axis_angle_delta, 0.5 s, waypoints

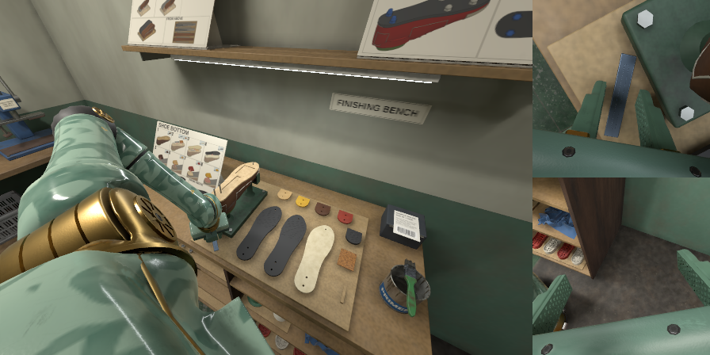R 310 -425 66, 60 53 -61, 77 -60 24, 110. L 224 512 31, 9 28 -96, 95 -30 1, 32. Base. Head 52 37. Camera 110 68 615, 49 62 -61, 78 -62 0

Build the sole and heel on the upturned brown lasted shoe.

right position: 0.0 0.0 0.0
left position: 0.0 0.0 -0.5; rotation: 0.17 -0.02 0.99 0.5; gripper: 0.0
base: 0.0 0.0 0.0
